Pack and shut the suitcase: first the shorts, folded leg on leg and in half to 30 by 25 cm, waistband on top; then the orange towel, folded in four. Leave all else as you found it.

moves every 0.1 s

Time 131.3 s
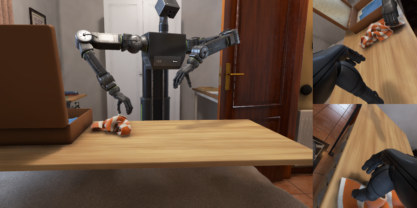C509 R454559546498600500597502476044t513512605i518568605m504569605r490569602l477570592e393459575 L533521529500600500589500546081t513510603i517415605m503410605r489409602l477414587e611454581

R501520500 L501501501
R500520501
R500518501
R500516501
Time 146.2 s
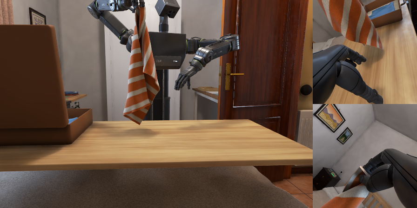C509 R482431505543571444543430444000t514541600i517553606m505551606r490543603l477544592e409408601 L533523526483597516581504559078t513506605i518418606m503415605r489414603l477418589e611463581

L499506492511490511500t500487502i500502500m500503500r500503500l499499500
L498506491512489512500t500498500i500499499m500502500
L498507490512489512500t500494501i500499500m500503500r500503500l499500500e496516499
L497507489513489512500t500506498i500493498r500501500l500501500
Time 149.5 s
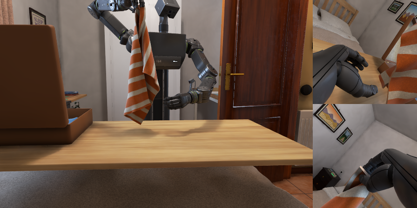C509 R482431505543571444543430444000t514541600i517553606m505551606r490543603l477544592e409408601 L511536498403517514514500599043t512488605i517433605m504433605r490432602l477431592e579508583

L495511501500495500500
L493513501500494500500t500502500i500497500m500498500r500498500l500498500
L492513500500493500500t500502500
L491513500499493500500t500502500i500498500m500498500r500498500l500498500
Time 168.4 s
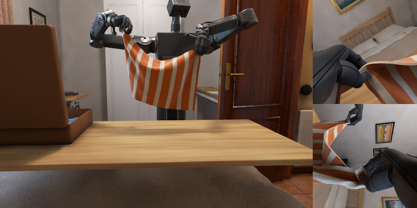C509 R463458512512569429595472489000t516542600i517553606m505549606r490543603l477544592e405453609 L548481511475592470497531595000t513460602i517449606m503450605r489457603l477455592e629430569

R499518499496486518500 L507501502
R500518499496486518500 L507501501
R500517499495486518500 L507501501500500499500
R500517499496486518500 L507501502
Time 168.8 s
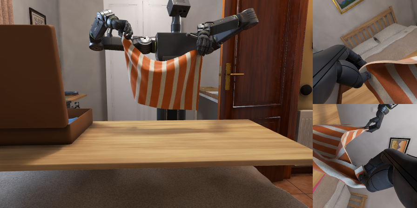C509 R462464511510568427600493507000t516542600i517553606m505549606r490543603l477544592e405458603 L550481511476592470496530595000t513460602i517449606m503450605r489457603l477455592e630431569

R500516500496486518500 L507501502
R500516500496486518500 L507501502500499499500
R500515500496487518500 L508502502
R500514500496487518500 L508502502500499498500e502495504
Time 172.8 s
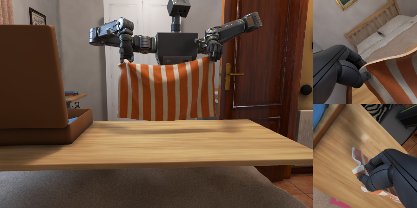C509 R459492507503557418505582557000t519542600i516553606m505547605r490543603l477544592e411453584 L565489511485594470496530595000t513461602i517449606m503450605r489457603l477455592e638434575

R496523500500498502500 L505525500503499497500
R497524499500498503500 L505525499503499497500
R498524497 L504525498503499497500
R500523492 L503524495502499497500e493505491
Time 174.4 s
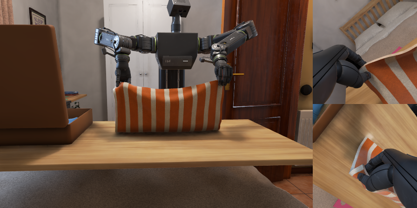C509 R459517478503558419501581558000t519542600i516553606m505547605r490543603l477544592e426457562 L568515483491596475496525597000t513461602i517449606m503451605r489457603l477455592e625449559

R502519477503500500500 L502521476
R502520478503500500500 L502521477
R502521480503500500500 L502522480
R502520482503500500500 L501521481
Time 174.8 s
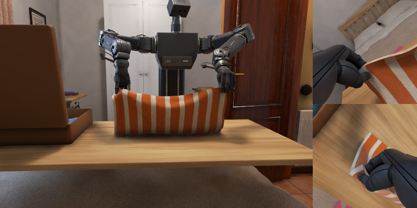C509 R459523470503561421501579561000t519542600i516553606m505547605r490543603l477544592e434460555 L568522474491596474496525597000t513461602i517449606m503451605r489457603l477455592e619454556

R502519485503500500500 L501520484
R502519487502500501500 L501519486
R501517489502500501500 L501517489
R501514491 L501515491
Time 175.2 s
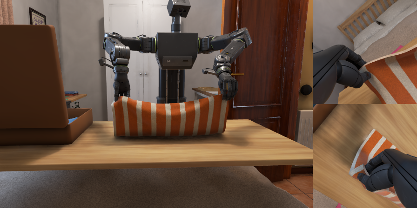C509 R460531463503564423501577564000t519542600i516553606m505547605r490543603l477544592e441465550 L568530468491596474496525597000t513461602i517449606m503451605r489457603l477455592e615460553

R501509495501500500500 L501510495
R501505498 L501505498
hold
hold
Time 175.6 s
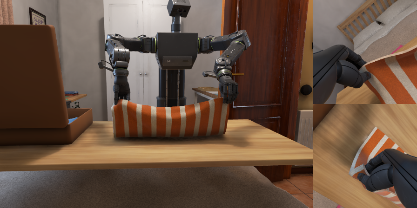C509 R460533462503565424501576565000t519542600i516553606m505547605r490543603l477544592e444467549 L568532466491596474496526597000t513461602i517449606m503451605r489457603l477455592e614462553

hold
hold
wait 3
R499502505 L501504506498500500500
R499506508501500500500 L502507510497500500500e505501502
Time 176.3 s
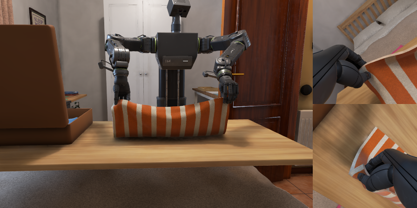C509 R460534462503565424501576565000t519542600i516553606m505547605r490543603l477544592e444467549 L569532466491596474496526597000t513461602i517449606m503451605r489457603l477455592e614462553

R498509511 L502511515495500500500e510505505
R498511513 L502512518495500500500e512508506
R497513515501500500500 L503515520494500500500
R497516517502500500500 L503517522493500500500
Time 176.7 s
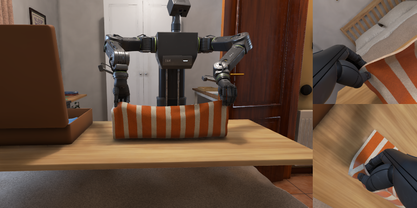C509 R459537466503566425501575566000t519542600i516553606m505547605r490543603l477544592e441467550 L569536471491594468496532595000t513461602i517449606m503450605r489457603l477455592e618466555

R498517519503500500500 L502519523492500500500
R497518520503500501500 L501520524492500499500
R498519521504500501500 L501521525492500499500
R498521522504500500500 L501522525492500498500e508519508
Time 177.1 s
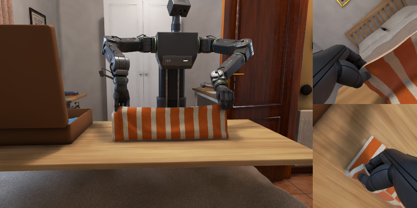C509 R458543472503568427501573568000t519542600i516553606m505546605r490543603l477544592e438469553 L570542478492591460497540591000t513460602i517449606m503450605r489457603l477455592e623474559

R497522522504500500500 L501523526492500498500e507518508
R497522522504500500500 L501523525492499498500e504519507
R498522521504500500500 L501524525492499499500e503521508
R498522520504500500500 L501524524492499499500e501521508
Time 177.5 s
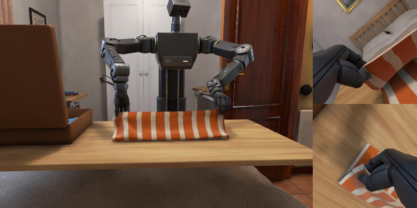C509 R457550478503571430501570571000t519542600i516554606m505546605r490543603l477544592e435472555 L570548485494588452497548588000t513460602i518449606m503450605r489457603l477455592e625481561

R498522518503499501500 L501524524492499499500e500521508
R498521517 L501524523492499498500e498521507
R498520515500499501500 L500523521492499498500
R499519514500499501500 L500522519493499498500
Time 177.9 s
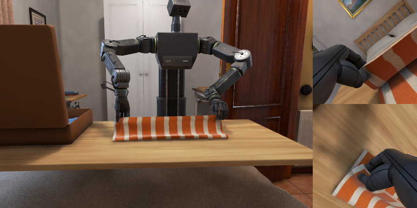C509 R457558485503573432499568573000t519542600i516554606m504546605r490543603l477544592e434474556 L570557494497582443497557582000t513460601i518449606m503450605r489457603l477455592e624489564

R498517512 L500521517494499499500
R499515511500499501500 L501520515494499499500e499522512
R499514509500499501500 L501518513495500499500e501522514
R499512507 L501515511495500499500e501519513
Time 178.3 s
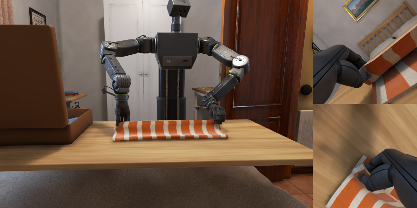C509 R456563488503573432498568573000t519542600i516554606m504546605r490543603l477544592e433476557 L570564499498578438497562578000t513460601i518449606m503450605r489457603l477455592e623497568

L502510508e501511508
R499504503
Lt505472481
hold
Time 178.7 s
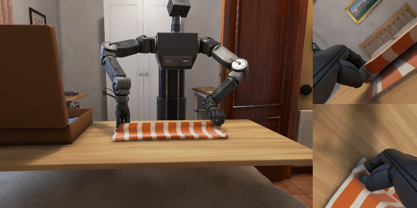C509 R456565489503573432497568573000t519542600i516554606m504546605r490543603l477544592e433477558 L570566500499576435498564576000t513460601i518449606m503450605r489457603l477455592e623500570

R500500501
hold
Rt499522486i500475489m499492495 Lt504474484i499523490
Rt497510496i500482494m499496498r500502499l499503500 Lt502487493i499516494m501507497r500497500l500498500
Rt494492503i501494498m500503500r500507500l500505500 Lt500506501i500504498m500501499r500493500l499493500
Rt494486504i501497499m500504500r500507499l500506500 L501500501t499512503i501501499m500499500l501495500
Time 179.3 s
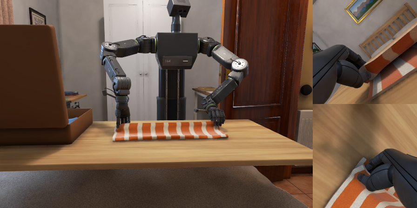C509 R456565489503573432497568573000t518541601i516553607m503548605r490546602l477547592e433477558 L570566500499576435498564576000t514461602i518449606m503450605r489454602l477453592e623500570

R500499502t493482504i502499499m500506500r500509500l500507500 Lt499515503i500498499m500496500r500492500l500494500
Rt495484502i501502499m500505500l500506500 L501499502t499514502i500496500m500495500r500494500l500494500
R500498503t499492501i500504500m500504500l500506500 L501499503t500508500i500495500m500495500r500494500l500493500
R500498503i500505500m500503500r500503500l500505500 L500499503t500504500i500496500m500496500r500496500l500494500
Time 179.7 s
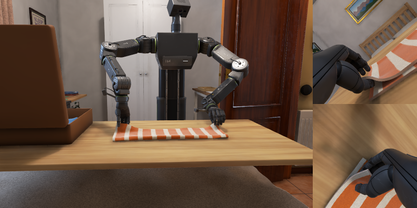C509 R456565490503573432497568573019t511522605i518553605m503554605r490555602l477555592e433477558 L571566501499576436497564576019t512477604i518446605m503446605r489446602l477445592e623500570

R500498504t501499500i500505500m500504500r500504500l500505500 L500499503t500503500i500496500m500496500r500495500l500495500
R501498504t501498499i500504500m500504500r500504500l500505500 L500499503i500496500m500496500l500496500
R500498504t501497499i500504500m500504500r500504500l500504500 L500499504t500504500i500495500m500495500r500495500l500495500
R500498504t500496500i500504500m500504500r500503500l500504500 L500499505
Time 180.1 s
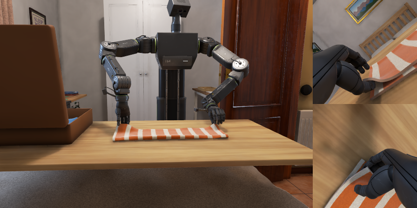C509 R456564491503573432497568573026t513520604i518558605m503559605r490559602l477561592e432476559 L570565502499576436497564576027t512480604i518441605m503441605r489441602l477439592e624500570

R500497506t500496500i500504500m500504500r500504500l500504500 L500499506t500504500i500496500m500496500r500496500l500496500e505502505
R500497509 L501498508m500498500e508503508
R499495512t500496500i500503500m500503500r500503500l500503500e492490505 L501497510t500503500i500497500m500497500r500497500l500497500e509504510
R498495514r500502500 L502496512e510502510
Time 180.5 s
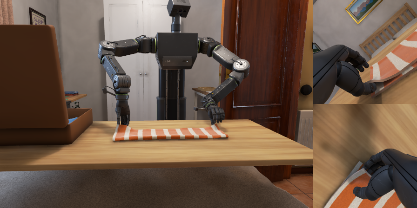C509 R456563492503573432497568573033t512517604i518562605m503562605r490563602l477564592e430475560 L570564503499577436498564577034t512484604i518437605m503437605r489437603l477435592e626501573

R497494515t500497500i500503500m500503500r500503500l500503500 L502495514t500503500i500497500m500497500r500497500l500497500e510502510
R497493515t500498500 L503494515e512501511
R497492515t500497500i500503500m500503500r500503500l500503500 L503493515t500504500i500497500m500497500r500497500l500497500e512501511
R498491514 L503492515e512501512
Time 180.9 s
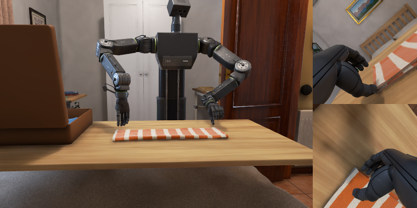C509 R455561497503573432497568573039t512513604i518565605m503566605r490566602l477568592e426472563 L571562508499577436498564577040t512486604i518434605m503434605r489434602l477432592e630502577

R498491513500501499500t500496500i500504500m500504500r500504500l500504500 L503491514501499500500t501504500i500497500m500497500r500497500l500497500e512499511
R499490510501503497500 L504491513502499500500e512498511
R500489508502506495500t500496500i500504500m500504500r500504500l500503500 L504489512504500500500t500504500i500496500m500496500r500496500l500497500e513494509
R501487506503509492500l500502500 L505487511506500499500t500503500
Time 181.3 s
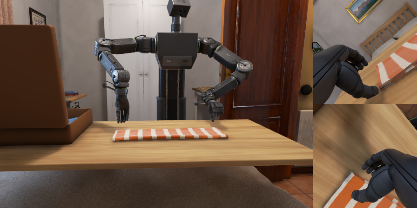C509 R454557501503574432501568574048t512509604i518570605m503570605r490570602l477572592e423470566 L572558513500578437497563578048t513491604i518431605m503430605r489430603l477428592e633502580

R501485505503511491500t500496500i500504500m500504500r500504500l501501500 L505485511507500499500t500504500i500496500m500496500r500495500l500496499
R501483504504512490500l501501500 L507483510507499499500t500503500i500497500
R501481504504512490500t500496500i500504500m500504500r500504500l500504499 L507480510508499500500t500504500i500496500m500496500r500496500l500496499
R502479504504512490500t501496500 L508478510508499500500
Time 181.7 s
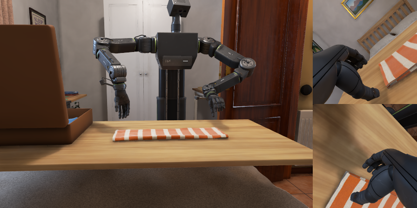C509 R454551503502576435519563575056t512505604i518574605m503574605r489574602l477575592e420468569 L574553516501583444497556583056t513495604i518426605m503426605r489425603l476423591e638498582

R502478504503512490500t501495500i500504500m500504500r500504500l500504498 L509477510508500500500t500504500i500496500m500496500r500496500l500497499
R502477503503512490500l500503499 L509476510508500499500t500504500i500497500m500497500e516477503
R502475503503512490500t500496500i500504500m500504500r500504500l500504498 L510474509508499499500t500504500i500496500m500496500r500496500l500497499e515475502
R503474502504512490500t500497500i500503500m500503500r500503500 L510472509508499499500t500504500i500497500m500497500e515475503
